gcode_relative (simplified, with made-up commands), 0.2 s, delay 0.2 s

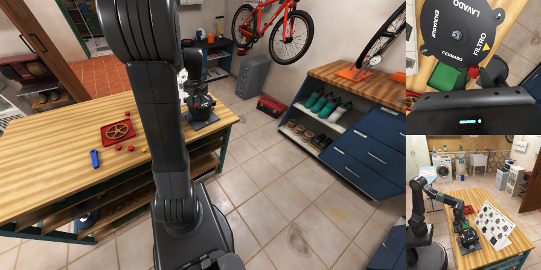R 476 -212 161, 0 0 -100, -75 -66 0, 30. Base. Camera -96 -29 586, 63 -24 -74, -36 -93 0

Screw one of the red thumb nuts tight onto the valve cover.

G91 G1 X0.0 Y0.0 Z0.0 A0.0 B0.0 C-24.4 S0.2
